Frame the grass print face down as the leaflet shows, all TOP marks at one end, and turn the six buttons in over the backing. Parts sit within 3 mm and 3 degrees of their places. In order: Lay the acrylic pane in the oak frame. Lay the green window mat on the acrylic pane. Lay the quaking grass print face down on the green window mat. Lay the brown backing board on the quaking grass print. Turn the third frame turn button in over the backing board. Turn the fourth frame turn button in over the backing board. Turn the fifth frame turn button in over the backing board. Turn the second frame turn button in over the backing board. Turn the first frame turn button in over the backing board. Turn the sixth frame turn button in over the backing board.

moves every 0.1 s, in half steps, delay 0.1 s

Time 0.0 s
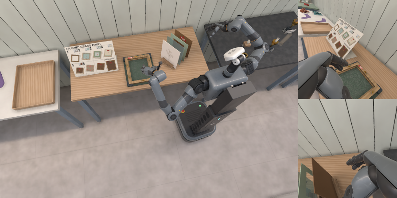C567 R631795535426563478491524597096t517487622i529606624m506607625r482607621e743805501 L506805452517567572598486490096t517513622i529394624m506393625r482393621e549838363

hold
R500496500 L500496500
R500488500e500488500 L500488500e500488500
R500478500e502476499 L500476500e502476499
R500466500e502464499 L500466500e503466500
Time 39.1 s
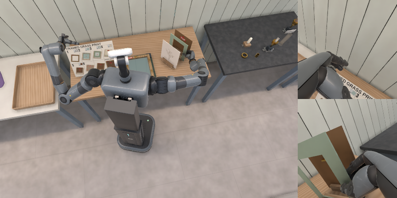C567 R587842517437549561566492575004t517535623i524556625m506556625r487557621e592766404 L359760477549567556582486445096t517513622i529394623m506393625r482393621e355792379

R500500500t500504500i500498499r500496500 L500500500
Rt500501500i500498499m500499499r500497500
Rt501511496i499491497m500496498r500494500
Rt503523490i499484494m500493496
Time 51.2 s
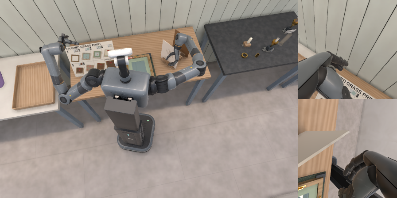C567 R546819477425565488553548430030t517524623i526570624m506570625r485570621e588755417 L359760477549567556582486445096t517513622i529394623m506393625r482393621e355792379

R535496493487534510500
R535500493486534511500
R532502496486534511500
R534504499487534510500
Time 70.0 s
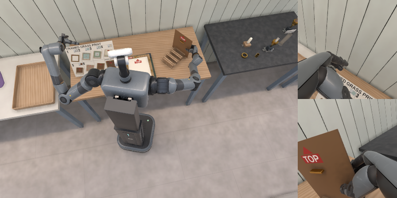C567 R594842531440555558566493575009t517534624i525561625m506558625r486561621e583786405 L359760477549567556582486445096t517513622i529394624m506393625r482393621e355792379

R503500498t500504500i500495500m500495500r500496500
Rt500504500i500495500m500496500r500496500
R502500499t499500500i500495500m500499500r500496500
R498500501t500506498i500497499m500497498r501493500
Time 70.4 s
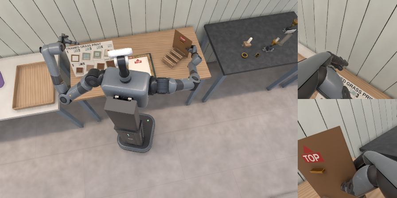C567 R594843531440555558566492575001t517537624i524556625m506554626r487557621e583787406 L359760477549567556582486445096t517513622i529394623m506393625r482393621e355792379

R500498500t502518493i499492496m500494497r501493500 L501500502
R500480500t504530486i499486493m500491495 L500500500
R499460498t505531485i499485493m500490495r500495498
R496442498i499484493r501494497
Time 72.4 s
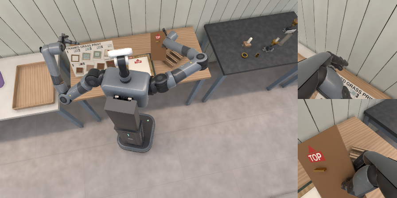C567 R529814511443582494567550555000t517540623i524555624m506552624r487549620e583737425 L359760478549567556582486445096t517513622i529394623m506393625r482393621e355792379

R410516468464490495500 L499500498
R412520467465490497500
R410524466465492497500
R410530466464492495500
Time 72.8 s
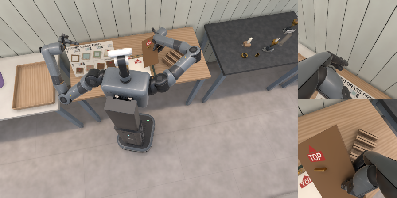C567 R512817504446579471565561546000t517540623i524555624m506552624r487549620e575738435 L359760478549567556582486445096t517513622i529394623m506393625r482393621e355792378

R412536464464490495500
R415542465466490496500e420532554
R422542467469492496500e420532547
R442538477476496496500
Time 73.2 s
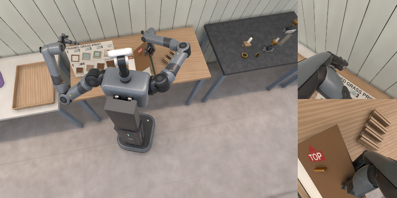C567 R493825496451570448564570532000t517540623i524555624m506552624r487549620e559744448 L359760478549567556582486445096t517513622i529394623m506393625r482393621e356791378

R465530487485498497500
R486514495492498499500 L503498500
R499504496
Ri499482491m500492496r500498499
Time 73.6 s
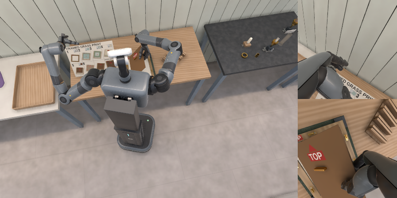C567 R484831492454563437565572524000t517540623i524555624m506552624r487549620e549750453 L359760478549567556582486445096t517513622i529394623m506393625r482393621e355792379

hold
R498502501
R493512500506500501500 L499500498
R487522500510500503500
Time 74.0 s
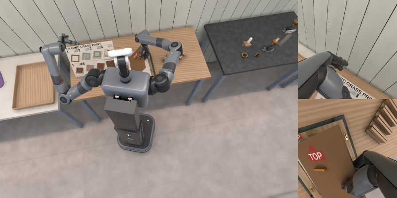C567 R484831492454563437565572524000t517540623i524554624m506552624r487549620e549750453 L359760478549567556582486445096t517513622i529394623m506393625r482393621e355792379

R488526497510500503500
R489526496508498504500
R495520496
R496514495503500500500
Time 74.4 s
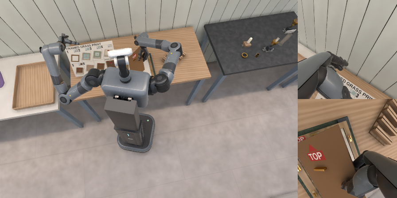C567 R481836492453566441564571529000t517540623i524554624m506552624r487549620e549752453 L359760478549567556582486445096t517513622i529394623m506393625r482393621e355792379

R500508493
R500504493
R499504498497500500500
R497504502496500501500
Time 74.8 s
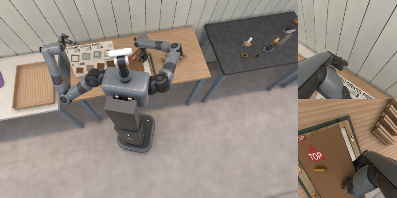C567 R481839491454567442564571530000t517540623i524554624m506552624r487549620e549753453 L359760478549567556582486445096t517513622i529394623m506393625r482393621e355792379

R492502503497500500500
R491502502
hold
hold
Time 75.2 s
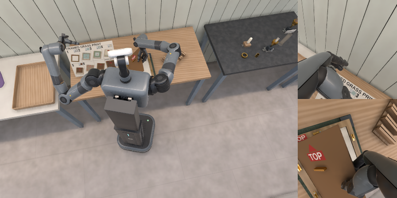C567 R480840491454566440564571529000t517540623i524555624m506552624r487549620e547754453 L359760478549567556582486445096t517513622i529394623m506393625r482393621e355792379

hold
R497500500t501515494i499491496m500496498r500499500
R496498498t499500500i500499500m500499500r500499500
Rt500499500i500501500m500501500r500501500
R503498498t500499500i500501500m500502500r500502500
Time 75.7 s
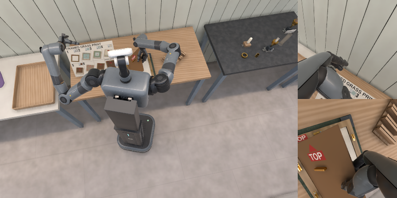C567 R479839491454566440564571529000t517539623i524555624m506552624r487549621e547754454 L359760478549567556582486445096t517513622i529394623m506393625r482393621e355792379

R516494501t500499500i500502500m500503500r500503500
R526490505t500498500i500502500m500503500r500504500
R538488506t500491500i501509500m500510500r499514501
R545492509t500490500i501513499m500512500r499511500
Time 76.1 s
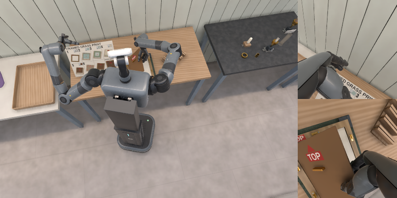C567 R482838492454566440564571529003t517537623i524558625m506555625r487552620e549753453 L359760477549567556582486445096t517513622i529394624m506393625r482393621e355792379

R549502511i501513499e521490491
R550514509i501507499r499507500 Le500500500
R546530507i500500501
R539544508i500496501
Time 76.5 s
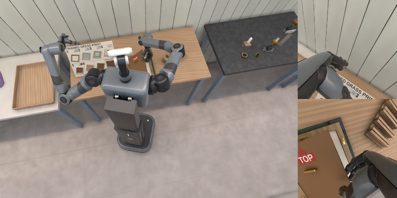C567 R492839493454566441564571529026t517527623i526572624m506567625r486563621e554752451 L359760477549567556582486445096t517513622i529394623m506393625r482393621e356791378

R533554510i499494501
R529564505500500497500i499494500
R522566503503500488500e478526507
R513562500506500478500i500497499e464520512
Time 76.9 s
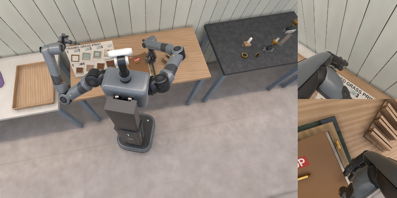C567 R500850495454566440564571529024t517527623i525568625m506567625r486567621e555759450 L359760478549567556582486445096t517513622i529394623m506393625r482393621e355792379

R503550500507500470500
R496540498509500465500
R492528499510500464500
R492518499510500464500
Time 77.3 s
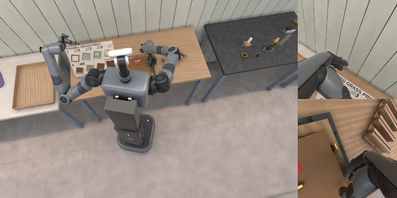C567 R502862495469576443577555531023t517527623i525566625m506567625r486568621e546763452 L359760478549567556582486445096t517513622i529394623m506393625r482393621e355792379

R497510500507500477500
R504502502i500501500
R512500503i500502500
R517500502 L503498500
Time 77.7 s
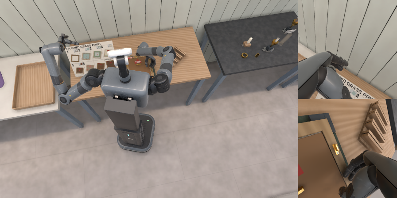C567 R502865495482582446585540533023t517527623i525565624m506567625r486568621e539764454 L359760477549567556582486445096t517513622i529394623m506393625r482393621e355792378

hold
hold
hold
hold
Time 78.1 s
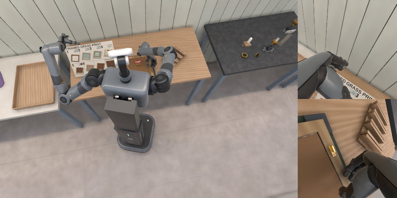C567 R504865496482582446585540533024t517527623i525567624m506567625r486568621e540764454 L359760478549567556582486445096t517513622i529394623m506393625r482393621e355792379

hold
R500482500
R502464499500500503500
R505456491501504512500e544460494
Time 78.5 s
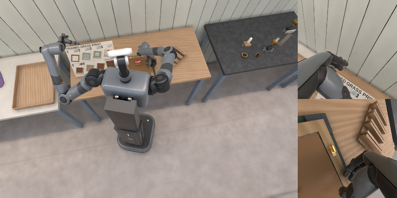C567 R504864495482582446585540533024t517527623i525567624m506567625r486568621e541763454 L359760478549567556582486445096t517513622i529394623m506393625r482393621e355792379

R509460478503508523500e567460486
R512470470503510530500e580466473
R513482467504512532500e580482466
R511488469504512532500e575490463
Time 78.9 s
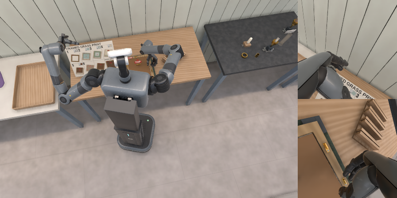C567 R505855492468580450580551530024t517527623i525567624m506567625r486568621e553755451 L359760478549567556582485445096t517513622i529394624m506393625r482393621e355792379

R511490469503512533500e571494458
R510488470503512533500
R510490470504512532500
R511492469504510532500
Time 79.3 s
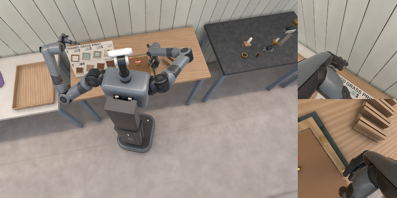C567 R506852485443570458567570526024t517527623i525567624m506567625r486568621e572753439 L359760478549567556582486445096t517513622i529394623m506393625r482393621e356792379

R511490471505510529500
R509492478503508523500
R506494485502506516500
R501498492502504509500
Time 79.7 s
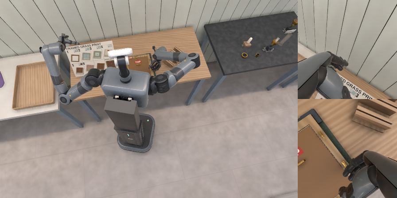C567 R508850479428559464554581524024t517527623i525567624m506567625r486568621e580753430 L359760477549567556582486445096t517513622i529394623m506393625r482393621e356792379

hold
hold
hold
Ri500501500
Rt515505500i501511502m500505502r500501500
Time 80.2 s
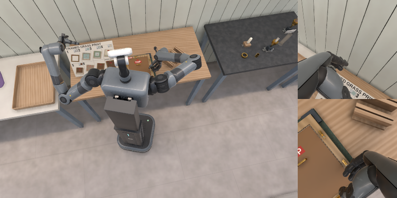C567 R507850479426558466552582524024t517527623i525567624m506567625r486568621e581753429 L359760478549567556582486445096t517513622i529394623m506393625r482393621e356792378

Rt538523493i503536498m500528504r499512502
Rt550542478i506559485m500560496r496541499
Rt537556462i506558475m500572480r495557490
Rt504558457r494562474
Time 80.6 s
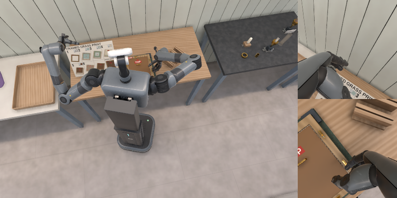C567 R507850479426558466552582524041t563554612i530613619m506609628r483593623e581753429 L359760478549567556582486445096t517513622i529394623m506393625r482393621e356792378

Rt489539470
Rt491516488i501507494m500510491r499511492
Rt495502500i500500501m500497503r500499501
Rt496492510i499489510m500455519r503476516
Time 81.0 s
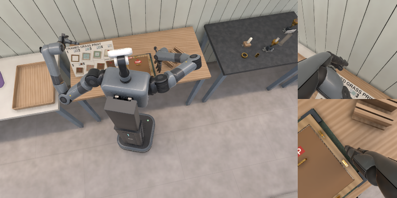C567 R508850479426558466552582524026t562600576i533638601m506647607r478641600e581753429 L359760478549567556582486445096t517513622i529394623m506393625r482393621e356792378

Rt488486515i498482515m500405503r507425511
Rt479481515i498479515m500401457r508402474
Rt479483512i498485509m500439440r506425442
Rt485492504i499489506
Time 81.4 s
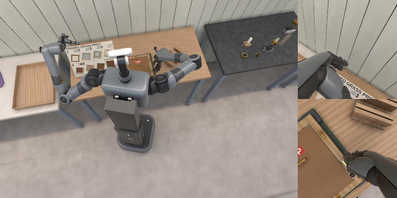C567 R507850479426558466552582524000t551588590i531623614m506557611r485567615e581753429 L359760478549567556582486445096t517513622i529394623m506393625r482393621e356792378

Rt494495502i499493503r500498474
Rt497498501m500500496r500501493
R501502502t499498500m500500498
R501512502t499499501
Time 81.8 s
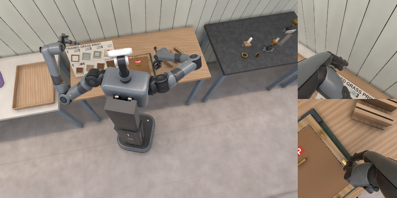C567 R507850479426558466552582524000t537578595i530611620m506541566r487537560e581753429 L359760478549567556582486445096t517513622i529394623m506393625r482393621e356792378

R498524501t499500499
R493528500
R487522500
R483510501500500500500t500500499
